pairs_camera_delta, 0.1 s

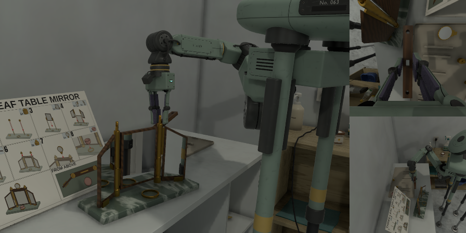R -46 6 1140, 1 100 7, -85 -3 52, 23. Base. Camera 428, 5 -98 -21

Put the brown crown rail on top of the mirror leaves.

position x=-22 y=-36 z=-52 rotation rx=-0.7 ry=+2.0 rz=+2.5 grip=-11
